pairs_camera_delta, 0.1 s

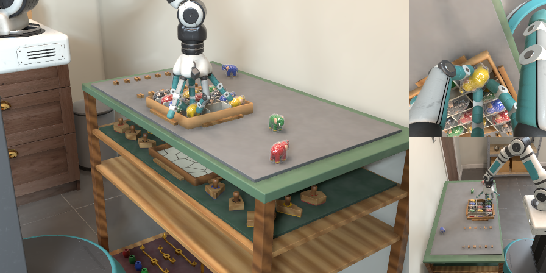R -32 -85 1410, 0 92 38, -66 -29 70, 30, tips 0 -24 147, 104 -33 137, 14 18 147, -14 19 147, -106 -35 135. Base. Camera 522, 0 -92 -38

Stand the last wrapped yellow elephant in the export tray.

position x=+0 y=+0 z=+0 grip=-1 thumb thumb_x=+0 thumb_y=-1 thumb_z=+0 index index_x=+1 index_y=+0 index_z=+0 middle middle_x=+0 middle_y=-1 middle_z=+0 ring ring_x=+0 ring_y=-1 ring_z=+0 little little_x=-1 little_y=-1 little_z=-1 | base forward=+0 left=+0 turn_left=+0.0
